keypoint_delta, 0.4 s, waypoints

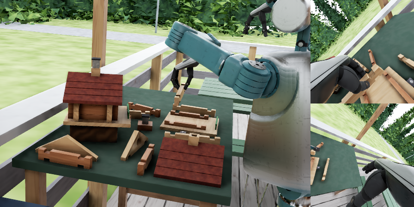R 465 86 1657, 0 100 0, -57 0 82, 96, tips 15 -12 123, 21 106 124, 4 106 125. L 144 334 1528, 2 100 -2, 98 -2 -22, 13, tips 15 -32 124, 21 -60 125, 4 -61 125. Base. Camera 497, 2 27 96, 100 -8 0

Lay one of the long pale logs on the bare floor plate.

R499499500 L489566527487500505513499500t501488497i500508497m500504499 B500500500
